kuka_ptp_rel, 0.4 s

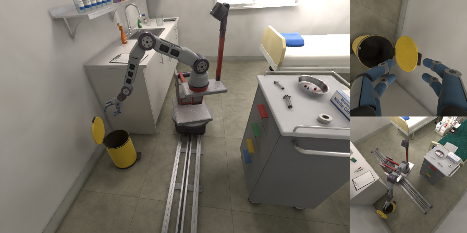R joints 82 53 101 16 -20 -13, 391 -739 701, 0 -71 -70, 5 -70 71, 61, tips 18 -39 147, 18 38 147, -18 38 147, -18 -39 147. Torso joints 291. Base. Camera 1495 -299 1493, -76 5 -65, 13 99 -7

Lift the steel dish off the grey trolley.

PTP_REL {A1 -2.30, A2 -7.34, A3 6.60, A4 -2.01, A5 5.35, A6 0.24}
GRIP(94.6)
SET_thumb({thumb_x 0.0, thumb_y -14.4, thumb_z 0.1})
SET_index({index_x 0.0, index_y 14.5, index_z 0.1})
SET_middle({middle_x 0.0, middle_y 14.5, middle_z 0.1})
SET_ring({ring_x 0.0, ring_y -13.5, ring_z -0.2})
